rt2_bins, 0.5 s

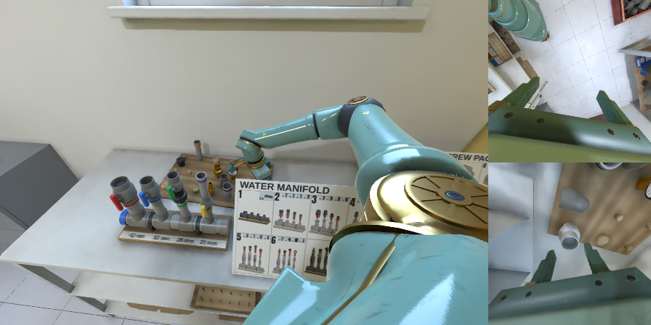R 407 -470 111, -11 -23 -97, 92 -39 -1, 54. L 212 580 529, 0 0 -100, 0 100 0, 110. Base. Head -46 40. Camera 106 -61 641, 53 -55 -64, -72 -70 0

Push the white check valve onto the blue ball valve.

0 127 126 104 127 127 128 129 128 128 128 128 128 128 0 128 128 128 128 128
